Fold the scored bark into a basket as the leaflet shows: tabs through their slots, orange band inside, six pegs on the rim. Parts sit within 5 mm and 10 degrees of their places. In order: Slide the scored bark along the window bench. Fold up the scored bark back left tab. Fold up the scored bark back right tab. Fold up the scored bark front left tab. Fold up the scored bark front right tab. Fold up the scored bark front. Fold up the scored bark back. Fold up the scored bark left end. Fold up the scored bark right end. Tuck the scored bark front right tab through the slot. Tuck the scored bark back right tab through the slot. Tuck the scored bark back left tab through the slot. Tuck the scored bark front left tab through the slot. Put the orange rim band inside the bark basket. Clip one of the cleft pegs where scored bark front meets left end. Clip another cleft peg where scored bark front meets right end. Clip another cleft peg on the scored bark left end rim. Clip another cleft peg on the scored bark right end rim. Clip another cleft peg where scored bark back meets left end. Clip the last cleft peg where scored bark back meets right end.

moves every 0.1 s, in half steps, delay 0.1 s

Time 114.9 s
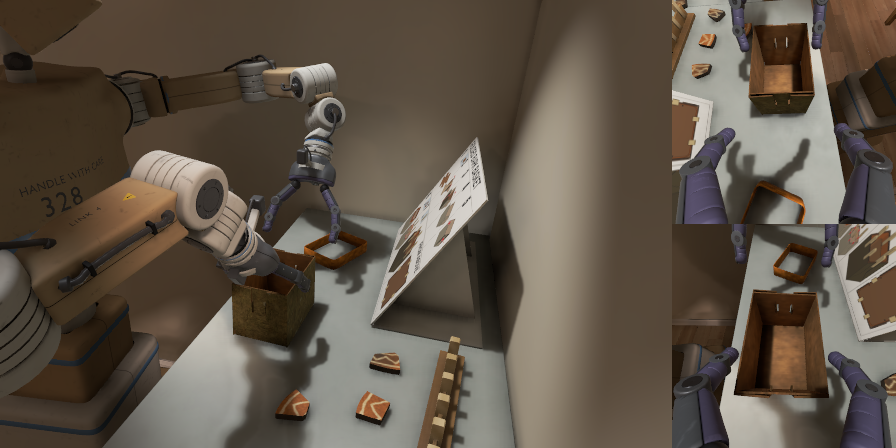C524 R476597410519574564596499472105t500439646i500560647e433555321 L486594448485582444404501527117t500567646i500434647e454535523

R496472505495500503500t500511500i500489500e515502526
R498486504i500489500
R498494504t500503500i500489500
R498496504t500503500i500488500
R498498504t500506500i500488500
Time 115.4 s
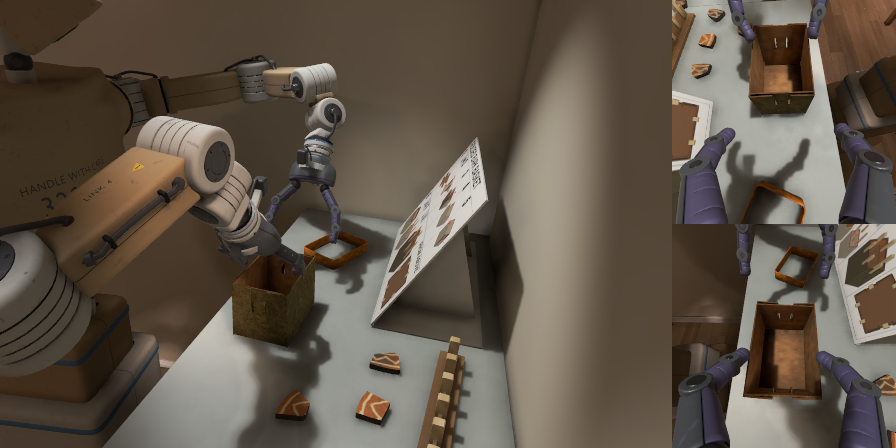C524 R476592411517576562596500472072t500453646i500542647e436553326 L486594448485582444404500527117t500567646i500434647e454535523

R498498504t500508500i500489500
R498498504t500508500i500495500
R499498503t500511500i500496500
R499498503t500502500i500494499
R498498504t500504500i500498500
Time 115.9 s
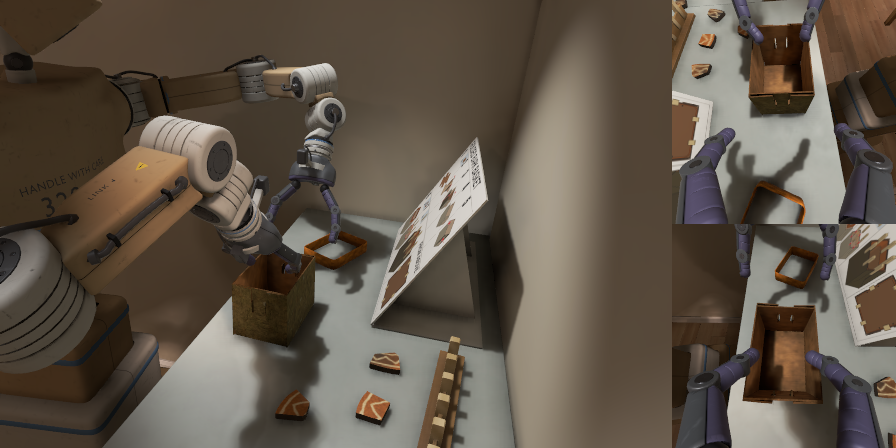C524 R477592412517577562596500473050t500465646i500531647e437554327 L486594448485582444404500527117t500567646i500434647e454535523

R498498504t500503499i500496499
R499498503t500508499i500493499
R499498503t500502500i500501500
hold
R498498504
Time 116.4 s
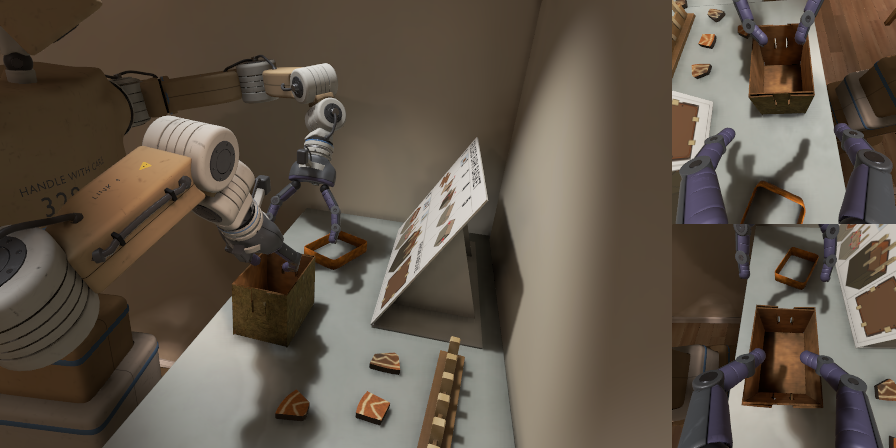C524 R477592413517577562596500472041t500470646i500528646e437554328 L486594448485582444404500527117t500567646i500434647e454535523

hold
R498498504
R498498504
R499498503
R499498503
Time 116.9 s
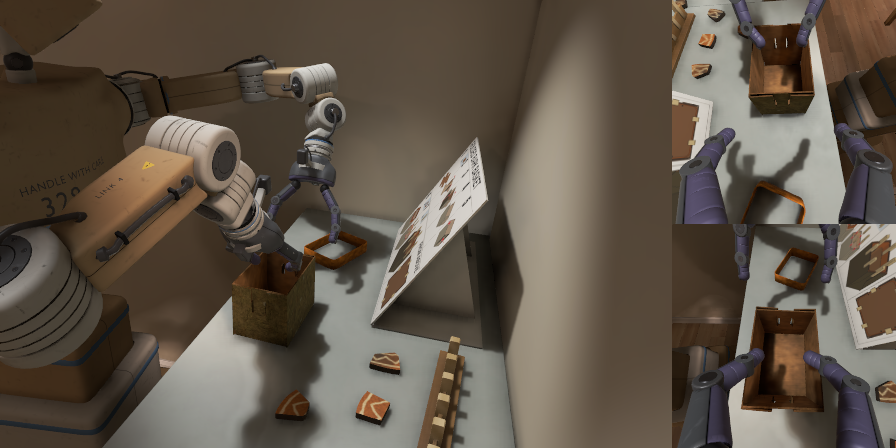C524 R477593414517577562596500472045t500469646i500530646e437554329 L486594448485582444404500527117t500567646i500434647e454535523

R498500504
R497506502
R497512502
R498514501
R497516499t500494500i500506500
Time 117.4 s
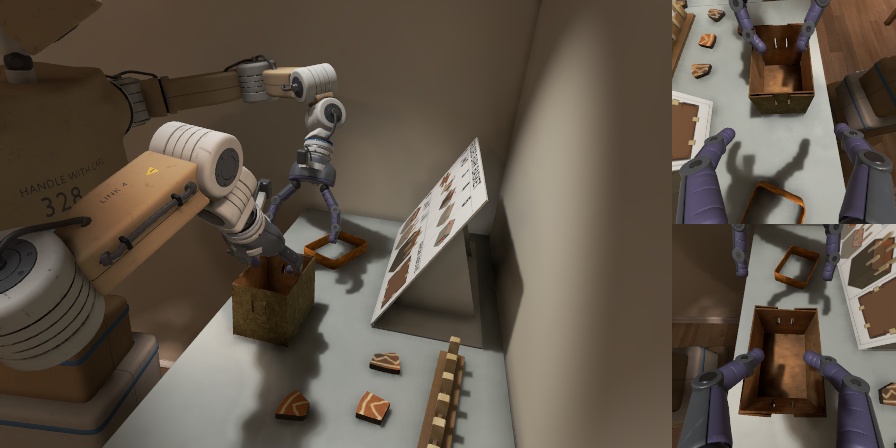C524 R477595415517577562596500473045t500469646i500530646e437555329 L486594448485582444404500527117t500567646i500434647e454535523

R497510499t500493500i500507500
R497504499
hold
Rt500497500i500504500
Ri500505500
Rt500497500
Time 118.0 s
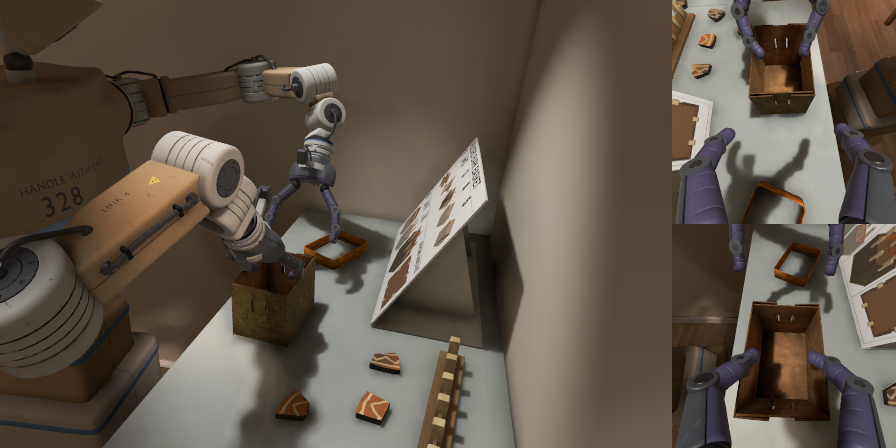C524 R477597415518576562596500472055t500463646i500535646e437556329 L486594448485582444404500527117t500567646i500434647e454535523

Rt500497500i500506501
Rt500497500
Ri500505501
Rt500497500
Ri500504500
Rt500497501
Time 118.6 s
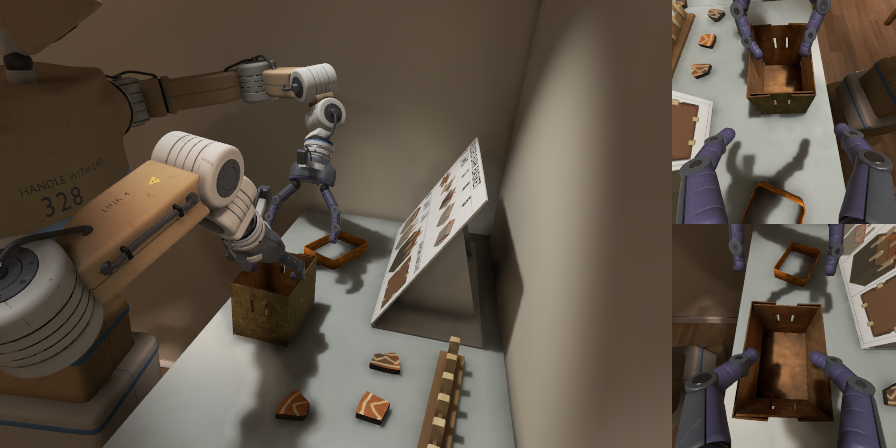C524 R477597415518576562596500472059t500462646i500538647e437556329 L486594448485582444404500527117t500567646i500434647e454535523

hold
hold
R497496499
R497486499
R498474501498496497500t500491500i500510500e505474504
R505464507494486492500t500481499i500518499e513456515
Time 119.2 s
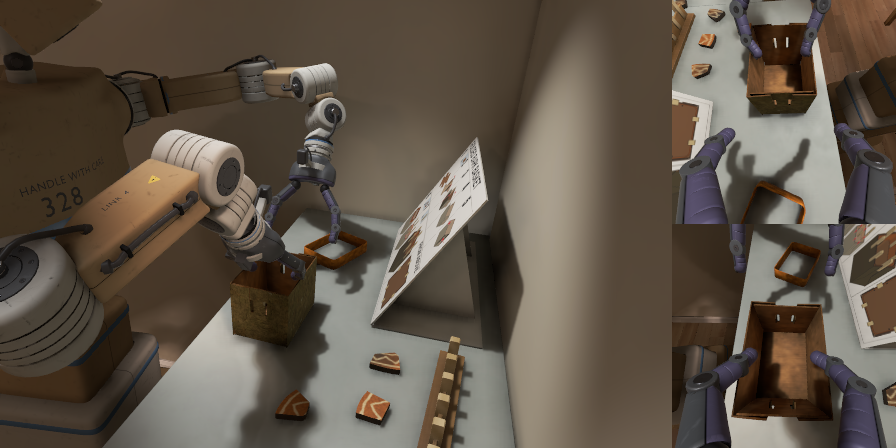C524 R477596415517577562596500472063t500460647i500540647e437556329 L486594448485582444404500527117t500567646i500434647e454535523

R511460512488474486500t500478499i500522499e518438529
R519464521479456476500i500516499e521418549
R526470528472438466500t500493500i500508500e519406570
R532474532468430461500
R530476530466428458500
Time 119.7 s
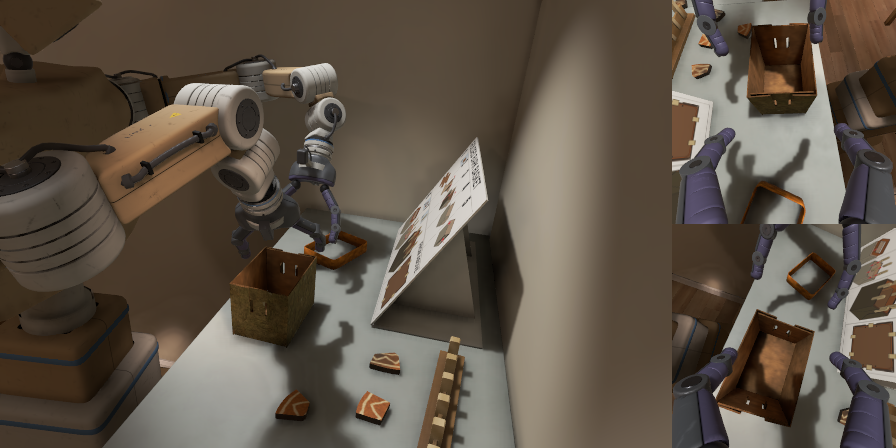C524 R482588419512583555598481507110t500437646i500563646e441537339 L486594448485582444404500527117t500567646i500434647e454535523

R524480527464426459500
R514486520464426459500
R497494507463426460500
R483504492461424461500
R470510484462424463500e485466510
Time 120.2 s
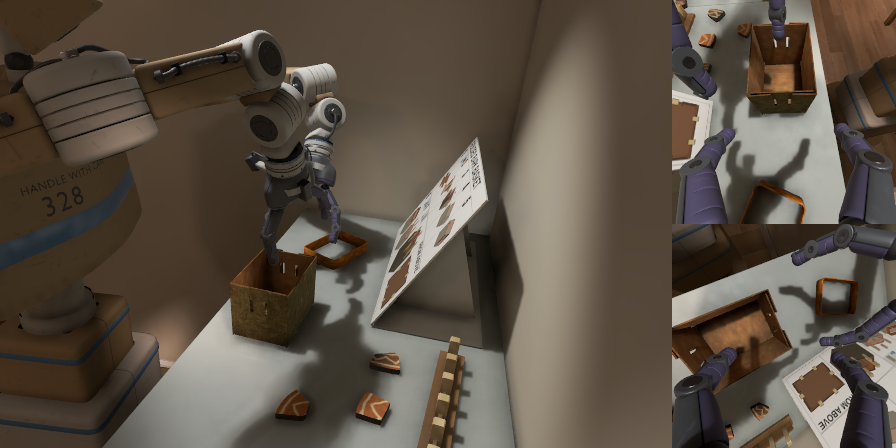C524 R487585424515594531549466580111t500436646i500563647e440519362 L486594448485582444404500527117t500567646i500434647e454535523

R464514479462426463500e484468499
R464514476463432464500e486472497
R466514479467436469500
R474510486474450477500
R480510489481466484500 L497498499502502499500
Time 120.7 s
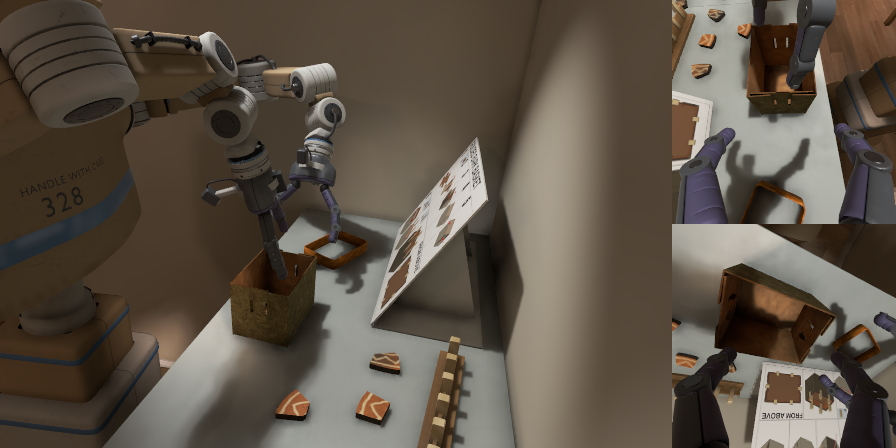C524 R480588419530594515486489598111t500436646i500563647e437512361 L486594448485582444404500527117t500567646i500434647e454535523

R488512494490482492500 L499498503503506498500
R494516495496494498500 L502498506503514493500t500505500i500494500
R498522497 L510502518506534484500t500513497i500485496
R497526499t500495500i500505500 L514504531509552474500
R496520498t500493500i500507500 L520506540509566467500t500509496
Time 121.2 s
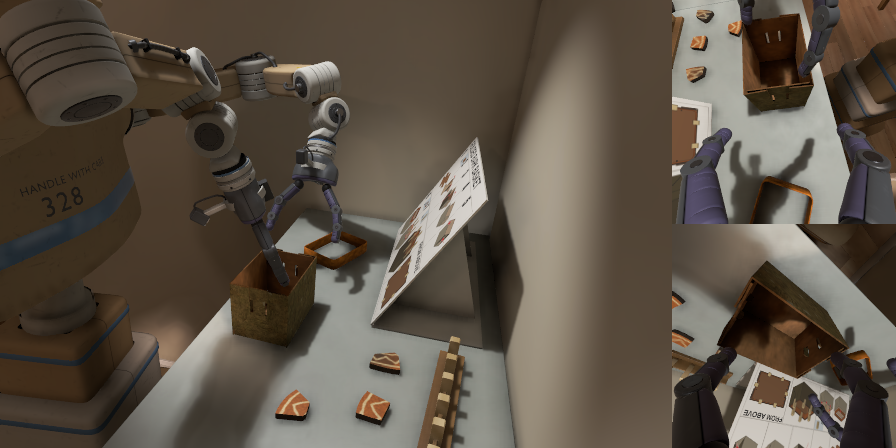C524 R478594418535593512469500595111t500436646i500564647e437514361 L488595451482585450411507545126t500576645i500424645e455530517

R496512498t500494500i500506500 L522508546513578462500
R497504499 L523508547513582459500
Rt500496499i500504499 L524508549513584459500e492464460
Ri500505499 L525508551514582461500e489464476
Rt500495498i500506498 L522508550514580461500e489474495
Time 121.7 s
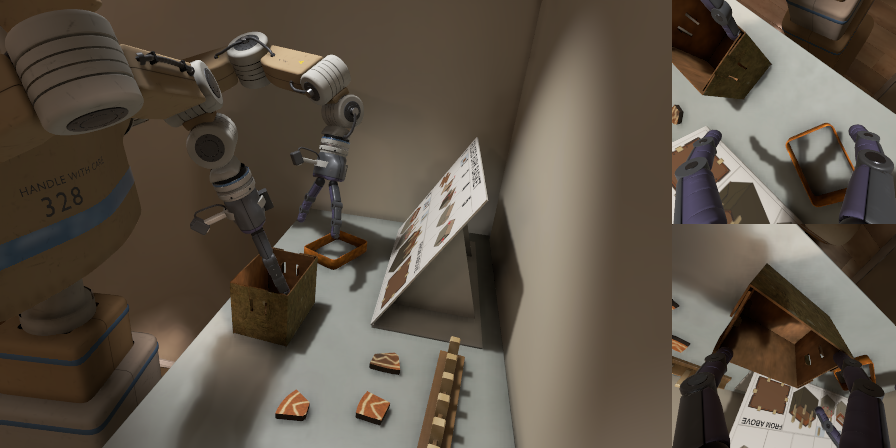C524 R478597418535593512469500595119t500431647i500567648e438515361 L496598465485595473471522593126t500582641i500419643e453519507

Ri500507498 L521510549513582459500e494492516
Rt500494498 L521510549512580460500e499504530
Ri500508498 L520508547512574465500e494502538
Rt500498499i500505498 L516506540510562469500e494504541
Rt500503500i500498500 L511502526509544477500e494504531
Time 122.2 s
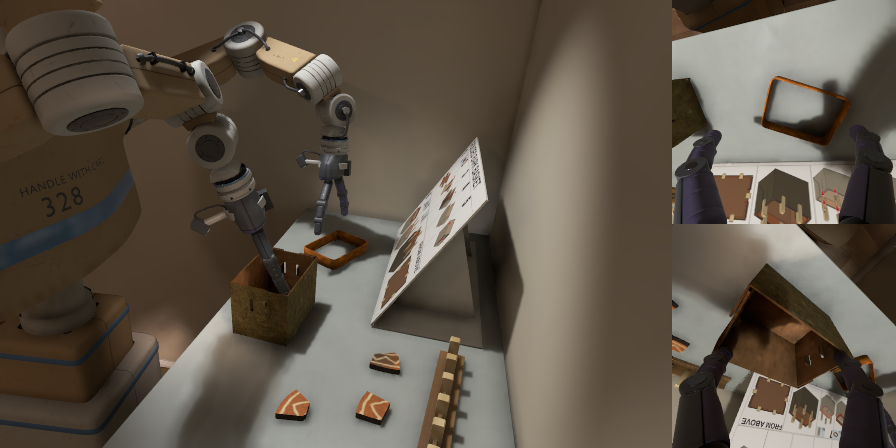C524 R478597418535593512469500595119t500431647i500567648e438515361 L502601478504599487542510590126t500582641i500419643e451518514

R498496497t500508502i500491502 L506500515505528487500
R498486497t500510502i500487503 L499498506503512493500
R497474495502502499500t500503499i500499498 L498498501501504497500
R498462482503510501500t500506498i500496497
R497454463503520505500t500505498i500497497
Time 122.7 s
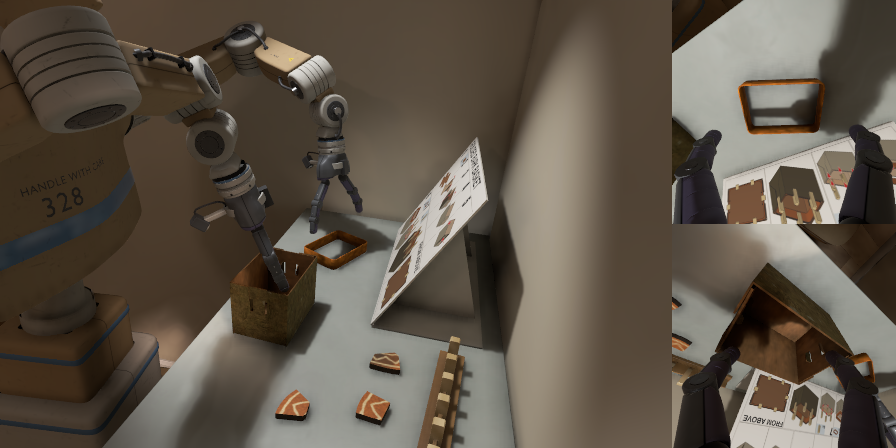C524 R477593417536593512470499595103t500439647i500559649e437513359 L505602483513598489563500578126t500582642i500419643e450518520

R496450435508534509500t500508499i500492499e482474452
R495456411513548513500t500508500i500489500e471468437
R494466395515558514500t500508500i500488500e470476428
R495476390513560515500t500506500i500488500e469482429
R495488397513556515500t500505500i500488500e473494436
